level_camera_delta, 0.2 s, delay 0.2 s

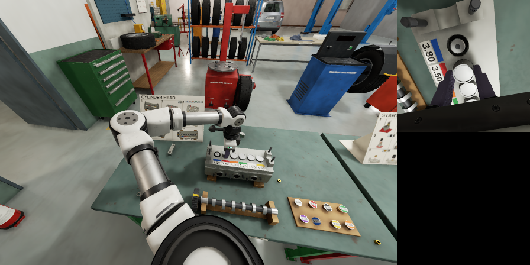R 138 533 410, 0 100 0, 14 0 99, 34. Base. Camera 1477, 0 69 72, 100 0 0

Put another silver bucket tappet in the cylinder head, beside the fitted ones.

R500511500500500500467
